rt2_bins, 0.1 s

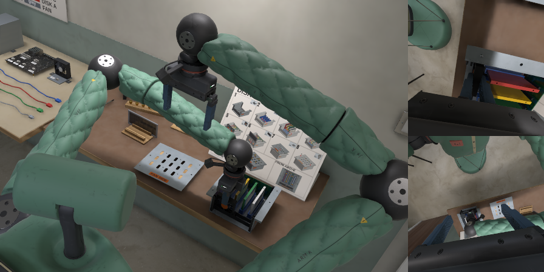R 425 0 484, 0 0 -100, 0 100 0, 110. L 626 -74 65, 0 1 -100, 100 5 0, 15. Base. Camera -243 -410 1034, 70 37 -61, 55 -82 13

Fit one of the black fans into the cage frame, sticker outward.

0 128 128 128 128 128 128 0 128 128 128 128 128 128 254 128 128 128
